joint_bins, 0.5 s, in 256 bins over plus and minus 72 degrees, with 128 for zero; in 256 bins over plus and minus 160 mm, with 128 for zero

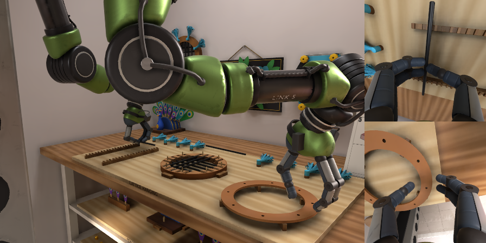R joints 33 -7 98 38 -106 72, 371 -333 802, 0 0 -100, -16 -99 0, 43, tips 0 -31 145, 12 30 146, -12 30 146. L joints 18 11 74 -9 -112 -19, 488 358 778, 21 0 -98, -98 1 -21, 2, tips 0 11 129, 12 -8 130, -12 -8 130. Torso joints 694. Base. Camera -181 -543 1048, 70 70 -17, 70 -71 -2

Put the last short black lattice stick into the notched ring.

129 127 122 127 133 124 88 128 128 128 128 128 128 128 128 128 121 121 142 125 126 119 0 128 128 128 128 128 128 128 128 128 128 128 128 128
